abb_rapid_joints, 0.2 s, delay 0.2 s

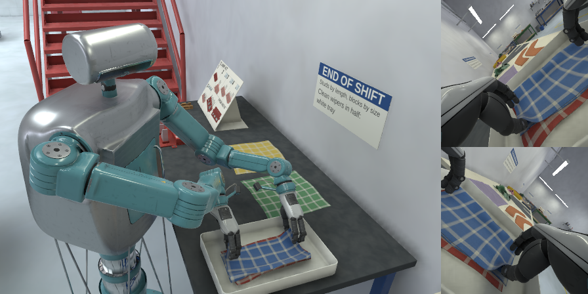R joints 77 -12 -113 81 53 -115 154, 408 -6 44, 14 -19 -97, 55 -80 23, 36, tips 15 21 124, 21 72 125, 4 72 125. L joints 39 18 -26 75 61 -59 -43, 578 113 44, 14 -20 -97, -55 80 -24, 36, tips 15 -22 124, 21 -72 125, 4 -72 125. Torso joints 339. Base. Camera 567 -758 834, -23 84 -49, 96 27 2
T_ROB_R: MoveAbsJ [77.5,-12.1,-113.2,81.0,52.9,-115.2,154.4], vmax, fine, tool0;
T_ROB_R: g_MoveTo 35.8;
T_ROB_R: Set_thumb [15.1,21.5,124.2];
T_ROB_R: Set_index [21.0,72.2,125.3];
T_ROB_R: Set_middle [3.9,72.2,125.2];
T_ROB_L: MoveAbsJ [39.1,17.7,-25.8,74.8,60.6,-58.8,-43.2], vmax, fine, tool0;
T_ROB_L: g_MoveTo 35.6;
T_ROB_L: Set_thumb [15.1,-21.8,124.1];
T_ROB_L: Set_index [21.3,-72.4,125.4];
T_ROB_L: Set_middle [4.0,-72.4,124.9];
Set_torso [338.7];
Set_base [0.0,0.0,0.0];

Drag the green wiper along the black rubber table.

T_ROB_R: MoveAbsJ [81.2,-10.2,-111.0,86.0,56.8,-115.2,155.5], vmax, fine, tool0;
T_ROB_R: g_MoveTo 47.8;
T_ROB_R: Set_thumb [15.0,15.3,124.2];
T_ROB_R: Set_index [21.0,78.7,125.3];
T_ROB_R: Set_middle [3.9,78.7,125.2];
T_ROB_L: MoveAbsJ [41.6,18.4,-26.9,77.7,58.0,-63.5,-37.6], vmax, fine, tool0;
T_ROB_L: g_MoveTo 47.7;
T_ROB_L: Set_thumb [15.1,-15.5,124.1];
T_ROB_L: Set_index [21.3,-78.7,125.5];
T_ROB_L: Set_middle [4.0,-78.9,124.9];
Set_torso [337.7];
Set_base [-0.1,0.0,0.0];
